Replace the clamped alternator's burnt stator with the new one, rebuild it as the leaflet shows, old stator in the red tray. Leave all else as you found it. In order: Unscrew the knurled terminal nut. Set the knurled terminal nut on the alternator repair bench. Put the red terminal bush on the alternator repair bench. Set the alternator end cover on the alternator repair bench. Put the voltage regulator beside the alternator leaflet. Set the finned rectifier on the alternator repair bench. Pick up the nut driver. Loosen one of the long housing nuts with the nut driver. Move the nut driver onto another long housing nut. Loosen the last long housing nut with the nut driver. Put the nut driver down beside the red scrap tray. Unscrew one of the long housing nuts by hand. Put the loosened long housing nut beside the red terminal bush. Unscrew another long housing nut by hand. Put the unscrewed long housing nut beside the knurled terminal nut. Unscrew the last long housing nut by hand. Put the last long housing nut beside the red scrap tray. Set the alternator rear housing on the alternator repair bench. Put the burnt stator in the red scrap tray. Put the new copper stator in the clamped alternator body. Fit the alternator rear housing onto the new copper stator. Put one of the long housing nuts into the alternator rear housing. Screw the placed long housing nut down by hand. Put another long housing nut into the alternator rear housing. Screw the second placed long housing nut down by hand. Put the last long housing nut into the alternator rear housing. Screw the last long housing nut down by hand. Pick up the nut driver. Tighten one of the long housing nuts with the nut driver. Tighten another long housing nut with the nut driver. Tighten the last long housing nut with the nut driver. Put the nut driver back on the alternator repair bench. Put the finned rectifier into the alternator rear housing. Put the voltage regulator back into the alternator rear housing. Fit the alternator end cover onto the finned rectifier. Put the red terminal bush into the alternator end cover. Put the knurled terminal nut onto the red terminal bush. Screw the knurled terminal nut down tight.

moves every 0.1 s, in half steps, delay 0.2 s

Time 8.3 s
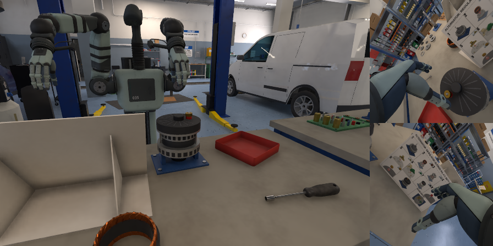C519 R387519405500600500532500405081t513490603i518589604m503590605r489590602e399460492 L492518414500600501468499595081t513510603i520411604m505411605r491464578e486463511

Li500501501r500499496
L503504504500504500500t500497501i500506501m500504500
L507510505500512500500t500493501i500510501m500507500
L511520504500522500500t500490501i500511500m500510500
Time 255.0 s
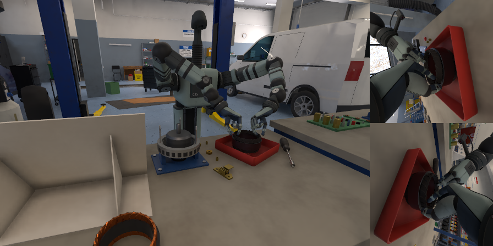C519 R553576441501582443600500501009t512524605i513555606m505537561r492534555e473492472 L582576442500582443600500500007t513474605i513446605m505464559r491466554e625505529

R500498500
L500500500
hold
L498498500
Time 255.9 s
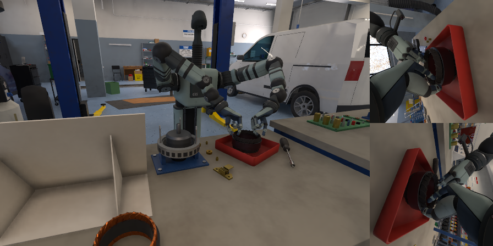C519 R553576441501582443600500501008t512525605i513554606m505537562r492534555e473491472 L582576441500582443600500500008t513475605i513446605m505464562r491466555e625505529

R475426507515502495500 L507424482500488500500
R462426512527502492500 L515420462500478500500
R450430514533502489500 L520418449500470500500
R446434513534502487500 L524418446500466500500
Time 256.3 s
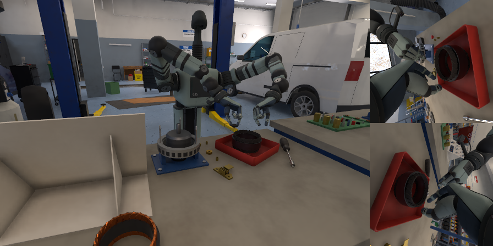C519 R551563442502585447600498500008t512525605i513554606m505537562r492534555e466485477 L583563440502582443600501504008t513475605i513446605m505464562r491466555e623499531

R446436515536502486500e417512513 L521428453500470498500
R446436517538504486500e423518514 L515446464500478498500
R448438517536504486500e431518514 L510468480500486500500
R450442514532502487500 L505486493
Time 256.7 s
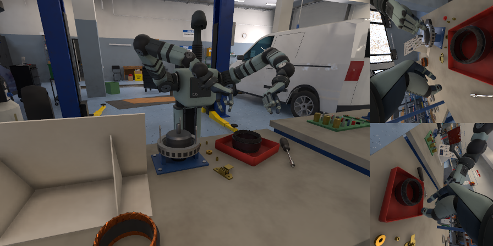C519 R541549446510595469599489497008t512525605i513554606m505537562r492534555e448484481 L588547429515582445597500526008t513475605i513446605m505464562r491466555e617493528

R458450513529502490500
R469462510521502492500
R483478508513500495500
R493490504
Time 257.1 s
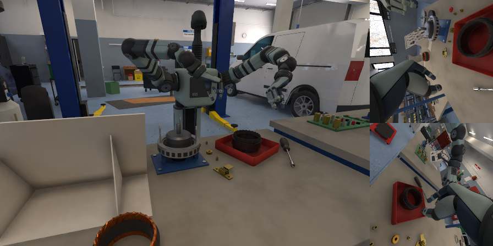C519 R531537449519598492598481491008t512525605i513554606m505537562r492534555e435487485 L589542426518582446595500532008t513475605i513446605m505464562r491466555e615491527

R498496502502500500500
hold
hold
hold
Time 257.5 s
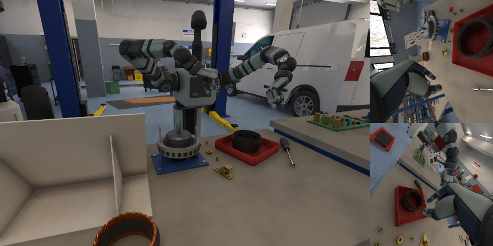C519 R529534450521598498597479490008t512525605i513554606m505537562r492534555e432488486 L590543426518582446595500532008t513475605i513446605m505464562r491466555e615491527

R500500502
hold
R500500502
hold
R501500504
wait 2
B502496500
B506488500
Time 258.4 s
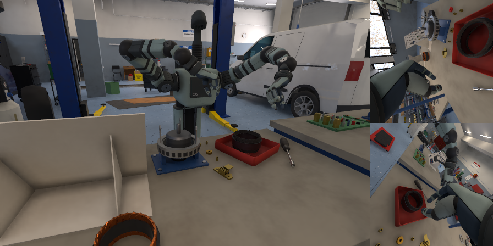C519 R529535450521598498597479490008t512525605i513554606m505537562r492534555e433488486 L590543426518582446595500532008t513475605i513446605m505464562r491466555e615491527

B510478500
B514469500
B517462499
B521455499
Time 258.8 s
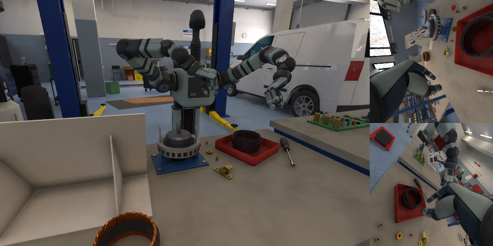C519 R525535446521598498597479490008t512525605i513554606m505537562r492534555e429488482 L585543421518582446595501532008t513475605i513446605m505464562r491466555e611492524

B523449499
B526443500
B528439499
B529437499
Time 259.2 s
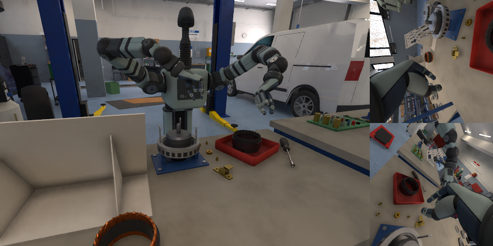C519 R511535433521598498597479490008t512525605i513554606m505537562r492534555e414488468 L571543408518582446595500532008t513475605i513446605m505464562r491466555e597491509

B529436499
R498498502 B529435499
B529436499
B528439499
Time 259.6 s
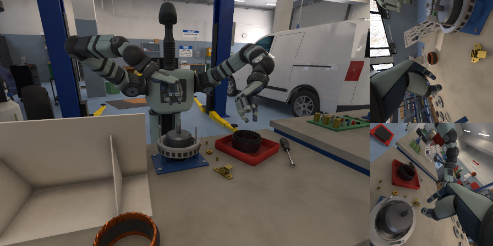C519 R487535410521598498597479489008t512525605i513554606m505537562r492534555e393488449 L547543385518582446595500531008t513475605i513446605m505464562r491466555e576491490

B526444499
B523449499
L505498505498500500500 B521455500
B518461500
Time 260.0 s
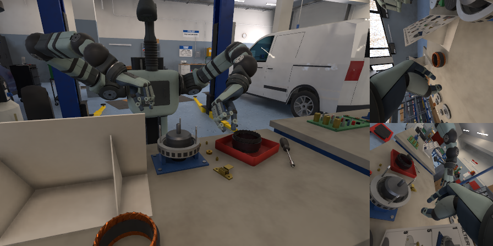C519 R466535391521598498597479489008t512525605i513554606m505537562r492534555e372488430 L526543366518582446595500531008t513475605i513446605m505464562r491466555e555491470

B514469500
B510478499
B506487499
hold
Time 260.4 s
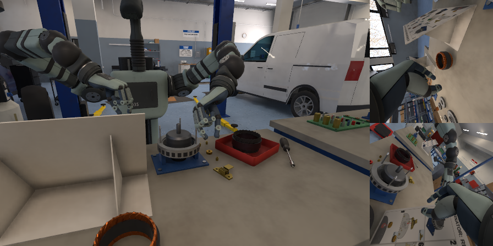C519 R453535380521598498597479489008t512525605i513554606m505537562r492534555e358488417 L513543355518582446595500531008t513475605i513446605m505464562r491466555e541491458

hold
hold
hold
hold
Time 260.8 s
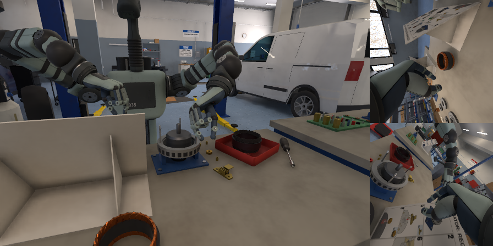C519 R452535379521598498597479489008t512525605i513554606m505537562r492534555e356488415 L512542354517582445595500531008t513475605i513446605m505464562r491466555e539491455

hold
hold
hold
L488508490t500499500i500501500
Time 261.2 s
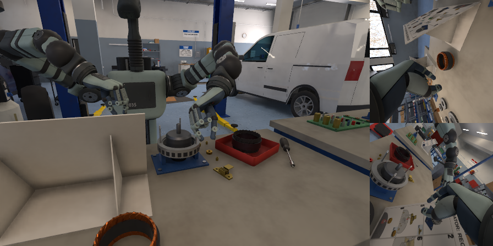C519 R452535378521598498597479489008t512525605i513554606m505537562r492534555e356488415 L512543353517582446595500531008t513475605i513446605m505464562r491466555e539492455

L474520475500498500500
L459534459500496500500
L449542449500494500500
L442546445500494500500
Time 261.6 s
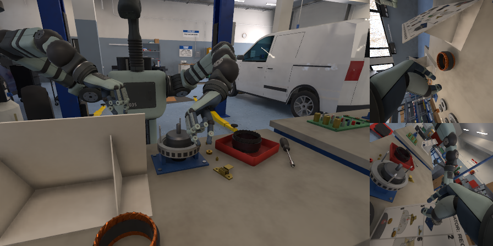C519 R452535379521598498597479489008t512525605i513554606m505537562r492534555e356488415 L509545350518582446595500532007t513475605i513447606m505464562r491466555e537493452

L441546443498494500500
L441546441498494500500
L441546443500494500500
L444544444500494500500
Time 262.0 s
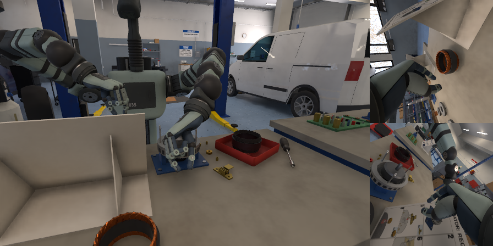C519 R452535378521598498597479489008t512525605i513554606m505537562r492534555e356488415 L497556337520582447593500536007t513474605i513447605m505464562r491466555e527499440

L451540449498494498500
L462530463
L475518477498498500500
L488508492
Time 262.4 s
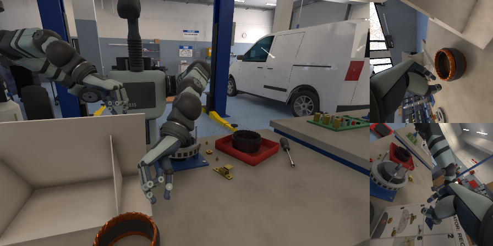C519 R452535378521598498597479489008t512525605i513554606m505537562r492534555e355488415 L485565325523582448592500540006t513474605i513447605m505464562r491466555e511510429

L496502501
hold
hold
hold
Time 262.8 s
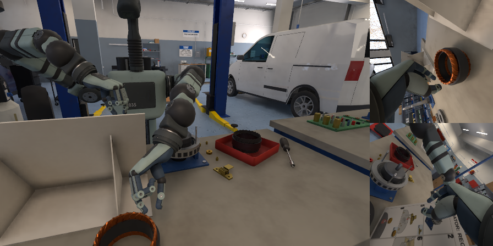C519 R452535378521598498597479489008t512525605i513554606m505537562r492534555e355488415 L483567323523582448592500540006t513474605i513447605m505464562r491466555e506515426

hold
hold
L505500505
L506500507
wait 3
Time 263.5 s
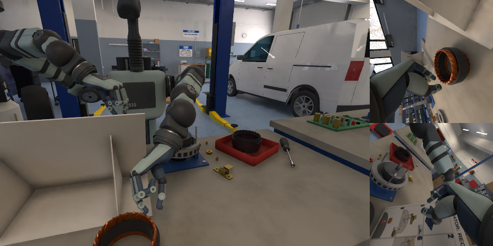C519 R452535378521598498597479489008t512525605i513554606m505537562r492534555e355488415 L483567323523582448592500540006t513474605i513447605m505464562r491466555e506514426

L505520503
L507540505
L507546505
L505538503
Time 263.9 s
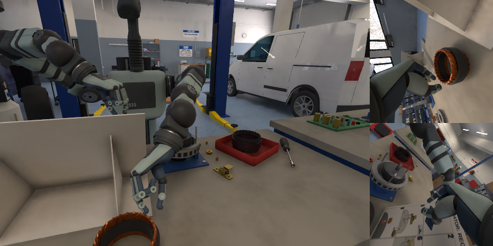C519 R452535378521598498597479489008t512525605i513554606m505537562r492534555e355488415 L483568323523582447592501540006t513474605i513447605m505464562r491466555e507515426

L501534504
L499526504
L501514504
hold
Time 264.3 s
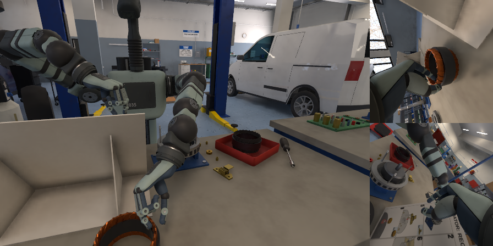C519 R452535378521598498597479489008t512525605i513554606m505537562r492534555e355488415 L484578323523582448592501540006t513474605i513447605m505464562r491466555e507520425

hold
Lt500498500i500502500
Lt499495500i500505500
Li500505500
Lt500495500i501506500
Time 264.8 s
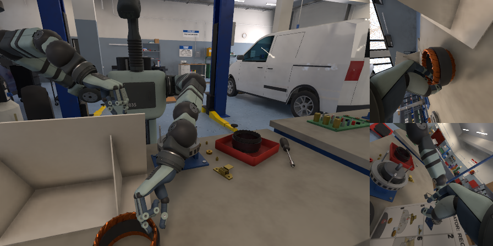C519 R452535378521598498597479489008t512525605i513554606m505537562r492534555e355488415 L484580323523582448592500540006t513474605i513447606m505464562r491466555e507521425

Lt500495500i500501500
Lt500495500i500500499
Lt500495500
Lt502483492i504521491m500500499r500500499
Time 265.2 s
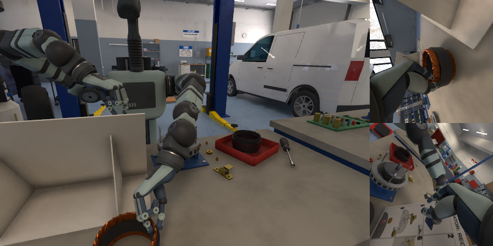C519 R451535378521598498597479489008t512525605i513554606m505537562r492534555e355488415 L484580323523582448592501540000t513468605i513451606m505464562r491466555e507521425

Lt505468480i508537478m500500497r500500498
Lt508460467i512545464
L501498506t507460468m500500497r500500498
L504498507m500500497r500500498
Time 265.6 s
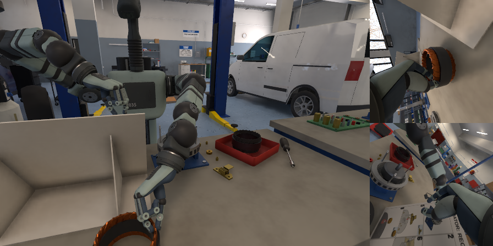C519 R452535378521598498597479489008t512525605i513554606m505537562r492534555e355488415 L484580323523582448592501540000t513464604i513452605m505464561r491466554e507521425

L517498513t507462470r500500498
L533498522500498500500t507463471i512545463m500500497r500500498
L548496527t506465473i512546462r500500498
L559496529t506467474i513548461m500500497r500500498e548490517
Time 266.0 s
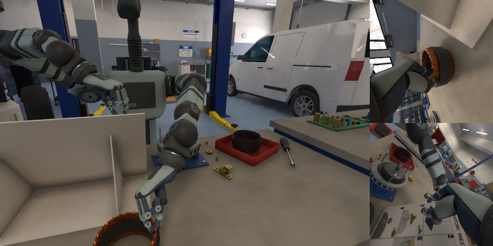C519 R452535378521598498597479489008t512525605i513554606m505537562r492534555e355488415 L485580324522582447592501540000t513461602i513450606m505463557r491466552e508521425

L561496528e546494515
L559496529500496498500t505467474m500500498r500499498e542490518
L559496529e541488522
L557496531500496500500e541490522
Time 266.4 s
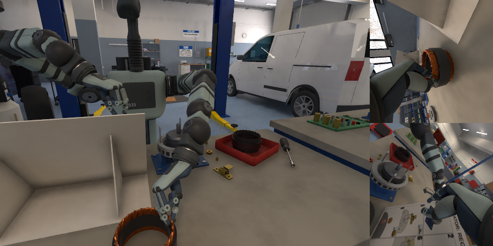C519 R452535378521598498597479489008t512525605i513554606m505537562r492534555e356488415 L494580329522582448591501540000t514460602i513448606m505463554r491466549e518517429

L560496535500494500500t504468475i512548460m500499499r500499499e542488526
L559496539500494500500e543488528
L560496543500492498500e543486530
L558496543500492498500e541486532
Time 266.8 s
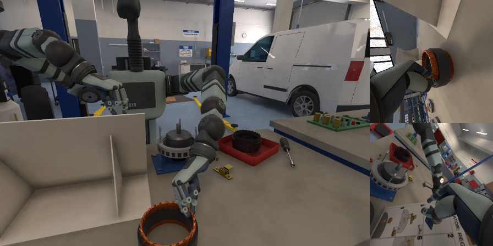C519 R451535378521598498597479489008t512525605i513554606m505537562r492534555e355488415 L505580334524582448590501543000t514460602i513448606m505463553r491464548e528514434

L558496545500492500500e542488534
L559496547502492500500e540490537
L559496549502490500500t503469476
L557496550500490500500
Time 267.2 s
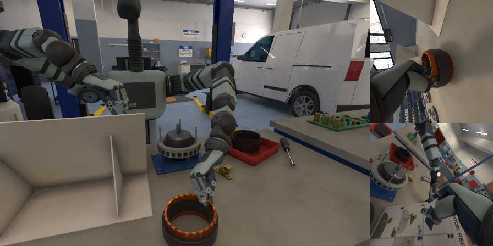C519 R452535378521598498597479489008t512525605i513554606m505537562r492534555e355488415 L514580341526582449589501546000t514459602i513448606m505462553r491464547e537511441

L557496548500492500500
L557496548500492498500t503469477i512549459
L557498548500492498500
L557498548500492500500
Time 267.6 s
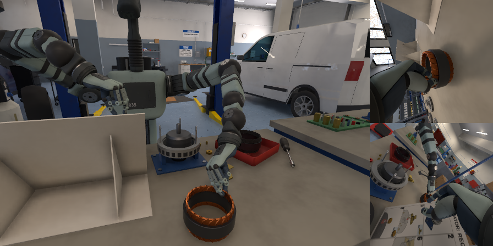C519 R452535378521598498597479489008t512525605i513554606m505537562r492534555e355488415 L526580351529582451586501552000t514459602i513448606m505462553r491464547e545509450

L549496541500492500500
L540498535
L525498521502496498500t502470478i512549458
hold
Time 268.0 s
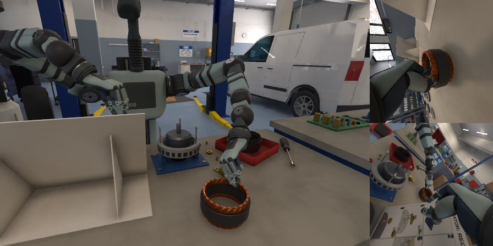C519 R452535378521598498597479489008t512525605i513554606m505537562r492534555e355488415 L536580359531582452583501555000t514459601i513448606m505462553r491464547e551507459

hold
L503498504500498500500
hold
Lt501476485i509542473
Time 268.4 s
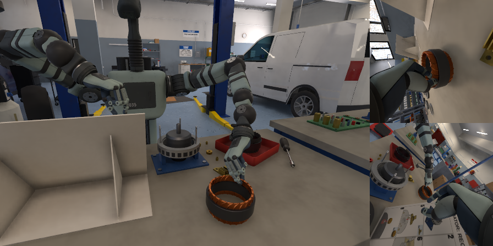C519 R452535378521598498597479489008t512525605i513554606m505537562r492534555e355488415 L540580362532582453582500557000t514459602i513448606m505462553r491464547e552507461

Lt500491496i503517495
Lt500501500i500499500
hold
Lt500500499
L502498502i500500499
Lt500503500i500499499
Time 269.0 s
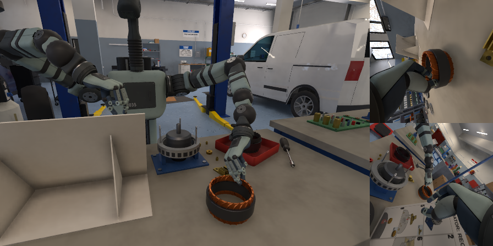C519 R452535379521598498597479489008t512525605i513554606m505537562r492534555e356488415 L540579362532582453582501557000t515462602i513446606m505462553r491464547e553507461

Lt500504500i500497499
hold
hold
Lt499505501i500501500m500501503r500501503
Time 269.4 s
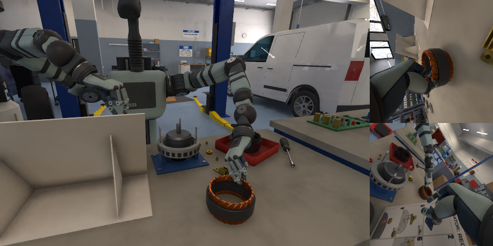C519 R452535378521598498597479489008t512525605i513554606m505537562r492534555e356488415 L540579362533582453582500558000t515463602i513444605m505462553r491464547e552507461

Lt499508502i500503500m500501506r500501504
Lt499508502i500504500m500502506r500501504
Lm500500503r500501504
Lt499503501i500503500m500500502r500501503
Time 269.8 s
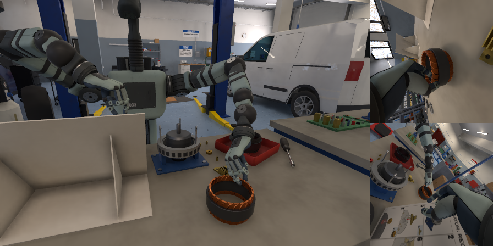C519 R452535379521598498597479489008t512525605i513554606m505537562r492534555e356488415 L540579362533582453582500558002t514467602i513442605m505463554r491465549e552507461

Li500503500m500500502
Li500503500m500500502
L498498500i500503500
Li500504500m500499501
hold
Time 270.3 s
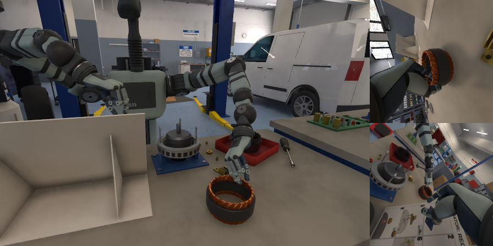C519 R452535378521598498597479489008t512525605i513554606m505537562r492534555e356488415 L540579362533582453582500557007t513474604i512445606m506464560r492466554e552507461

Li500503499
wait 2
R524502505493500504500t500501500i500499500 L500478502500502500500
R553506510485500507500 L502458500500506500500
R583510516478498511500i500499500 L505454493500516500500
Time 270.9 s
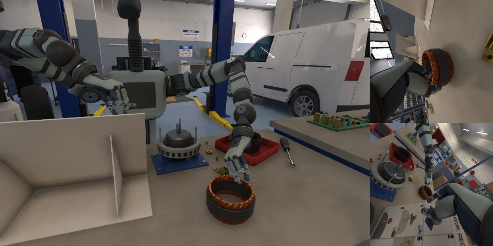C519 R452535378521598498597479489008t512525605i513554606m505537562r492534555e355488415 L540579362533582453582500557007t513474604i513446606m506463561r492466554e552507461

R601514516472498512500 L508466488500528500500i500499500r500500501
R611520512468500513500 L509474482500536500500m500500501
R612524508468500513500 L509478482500538500500r500500501
R607528496469498510500e628490498 L506478480500540498500i500499500
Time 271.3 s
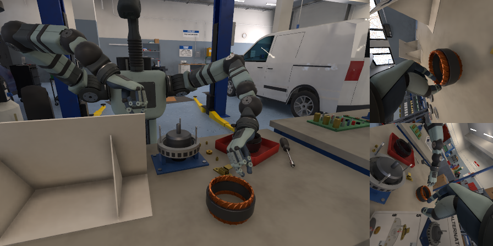C519 R467537380514598484599485493007t512526605i513554606m505537562r492534555e371481413 L541571360527582450588500548006t513474604i513448605m506463561r492466554e551504460

R601534483471498510500e624508495 L508476480498540498500
R589544465473498510500 L506478480500538500500t500501500
R580550451477496507500 L504480481500534500500
R569554439480496504500 L503486485500526500500
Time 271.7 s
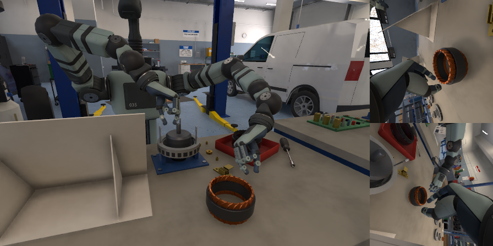C519 R487542379506593465600492496007t512526605i513553606m505537562r492534555e398478413 L542568356514582445597500525007t513474604i513447605m506463562r492466555e548508453

R560556433484498503500 L500490492500518500500
R553556430484498503500 L498492498500510498500
R548552433486498503500
R536540448490498502500
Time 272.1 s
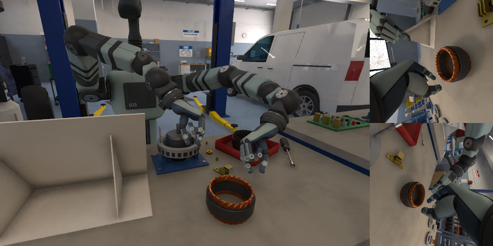C519 R504553367502587451600497499007t512526605i513553606m505537562r492534555e418487411 L543565352501582443600501503008t513475604i513447605m506463562r492466555e542515444

R523528465492498502500
R508512480
hold
R496498499
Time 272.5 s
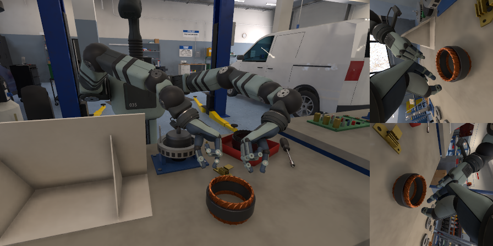C519 R514563353500583444600500501007t512526605i513553606m505537562r492534555e430498409 L543564352500582443600500500008t513475604i513447605m506463562r492466555e542515444

hold
hold
hold
hold
hold
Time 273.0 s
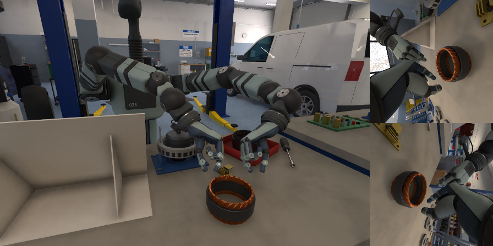C519 R515564352501582443600500501007t512526605i513553606m505537562r492534555e430500409 L543564352500582443600500500008t513475604i513447605m506463562r492466555e542515444

R494498501 L495498503
R492498502 L493498504
hold
hold
L497498505
